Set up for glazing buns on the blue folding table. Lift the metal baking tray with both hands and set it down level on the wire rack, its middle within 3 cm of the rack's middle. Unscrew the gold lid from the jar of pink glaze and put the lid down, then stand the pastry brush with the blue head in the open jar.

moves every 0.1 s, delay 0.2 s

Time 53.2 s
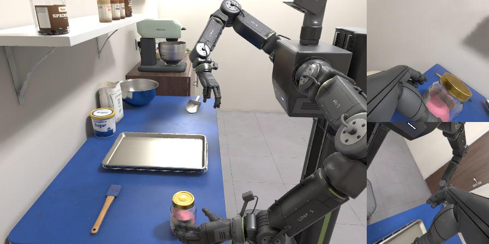C525 R527593500493599488545492411076t513495605i520584605m505583605r492534555l482533550e551516580 L505636391439528574577500564080t513510603i517412605m503410606r489410602l477415587e590565366

L491502514
L494500510
L497499506
L499499503
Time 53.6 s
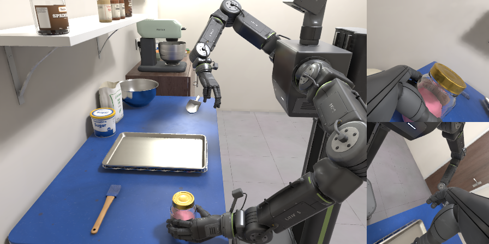C525 R527593500493599488545492411076t513495605i520584605m505583605r492534555l482533550e551516580 L501637396439528574577500564080t513510603i517412605m503410606r489410602l477415587e589568367

Li500498499
hold
hold
Lt500491501i500499500m500505500r500505500l500505503
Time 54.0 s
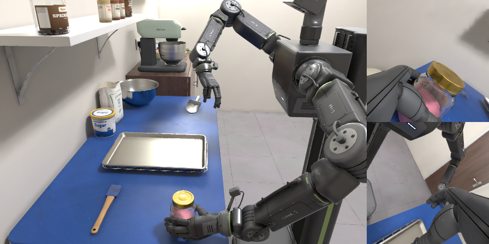C525 R527593500493599488545492411076t513495605i520584605m505583605r492534555l482533550e551516580 L500638397439528574577500564080t513510603i517412605m503410606r489410602l477415587e588569367

Li500499500
Lt500492501l500505502
Lt500501500m500504500r500504500l500505502
Lm500504500r500504500l500505502
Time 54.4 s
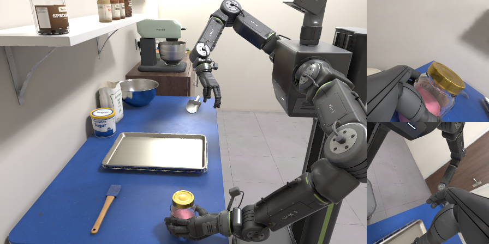C525 R527593500493599488545492411076t513495605i520584605m505583605r492534555l482533550e551516580 L500638397439528574577500564077t513503604i517412605m503414606r489414602l477420590e588569367

Lm500504500r500504500l500505501
Lm500504500r500504500l500502500
Lm500504500r500504500l500499500
Lm500505500r500504500
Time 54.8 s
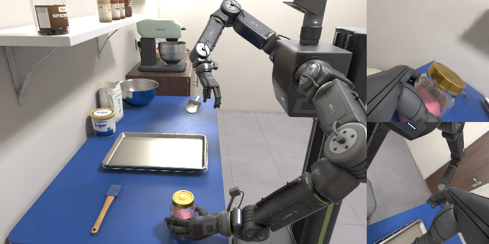C525 R527593500493599488545492411076t513495605i520584605m505583605r492534555l482533550e551516580 L500638397439528574577500564078t513506604i517412605m504419606r490419602l477426592e588569367

Lm500505500r500504500
Lm500505500r500504500
Lt500487502i500506502m500502500r500500499l500497499
Lt502460499i500519504m500508499r500499500
Lt504438486i499532502m500515497r500504500
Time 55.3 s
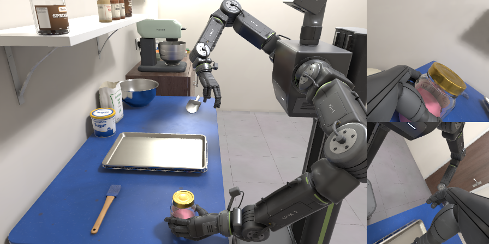C525 R527593500493599488545492411076t513495605i520584605m505583605r492534555l482533550e551516580 L500638397439528574577500564075t513506604i517413605m504424606r490424602l477424591e588569367

L501497501t505437479i499535500m500521496r500512500l500502501
L501495501i499535499m500523495l500504501
L500489501t505439478i500531499r501513500
L501480501l500499500
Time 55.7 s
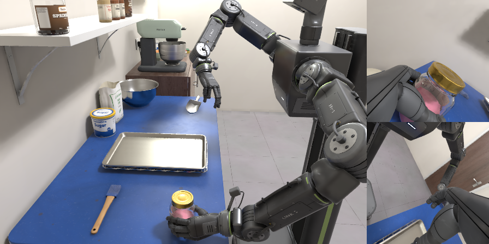C525 R527593500493599488545492411076t513495605i520584605m505583605r492534555l482533550e551516580 L500637397439528574577500564064t513498605i516421607m503423605r489423602l477423591e588569367

L502473503500501500500l500497499
L503467507500502500500
L505468516499504501500
L507472527499506501500
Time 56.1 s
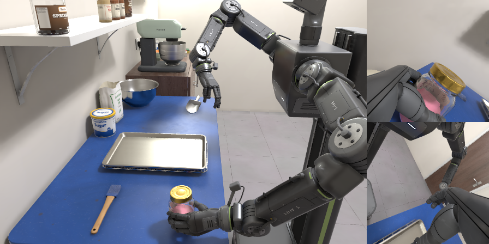C525 R527593500494599488545492411076t513495605i520584605m505583605r492534555l482533550e551516580 L500632397439528574577500564063t513499605i516422607m503423605r489424602l477423591e590565366

L511481540499509501500
L513489551498511501500
L515495559498513501500
L516498562498514501500
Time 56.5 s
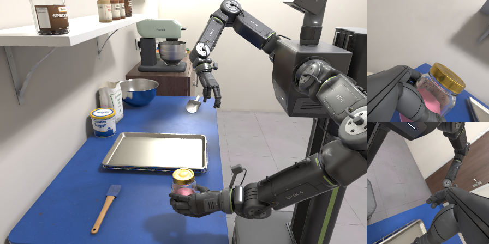C525 R527593500494599488545492411076t513495605i520584605m505583605r492534555l482533550e551516580 L503623407445529578582501558063t513499605i516422607m503423605r489424602l477422590e592559365

L517499563498514501500
L517499563498514501500
L517499563498514501500
L517499564497514501500t504439478i501528500
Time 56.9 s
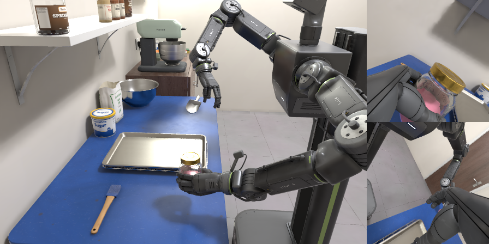C525 R527593500494599488545492411076t513495605i520584605m505583605r492534555l482533550e551516580 L507622426456530584589503546063t513499605i516422607m503423605r489424602l477422590e590562366

L517498564497514501500
L516498564497514501500e480526510
L516498563498514501500
L516499563497514500500
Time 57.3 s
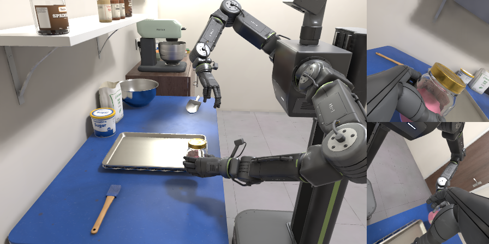C525 R527593500493599488545492411076t513495605i520584605m505583605r492534555l482533550e551516580 L513622451471533590596505528064t513498605i517421607m503423605r490424602l477422590e585573369

L516499562497514500500
L516499560497514500500
L515499557497513500500
L514499552497511500500
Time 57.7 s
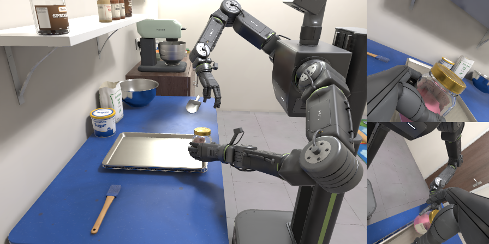C525 R527593500493599488545492411076t513495605i520584605m505583605r492534555l482533550e551516580 L518622471485536592599506514064t513499605i517421607m503423605r490423602l477422590e578580373

L513499545498510500500
L511499538498508500500
L508499530498507500500
L506499521499505500500
